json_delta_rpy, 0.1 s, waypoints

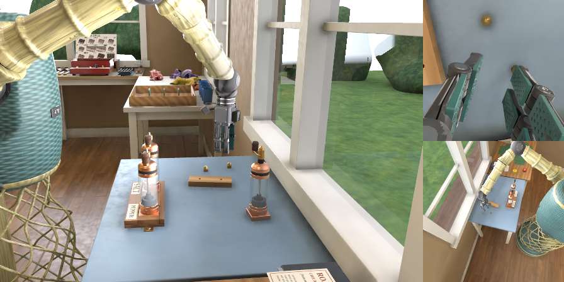R 713 156 896, -1 -1 -100, 39 92 -1, 36. Base. Camera 711 -1111 1310, -3 95 -30, 100 4 1

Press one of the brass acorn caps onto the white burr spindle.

{"arm": {"position": {"x": 18.7, "y": 36.2, "z": -32.6}, "rotation": {"roll": 0.2, "pitch": -0.5, "yaw": 0.0}}}
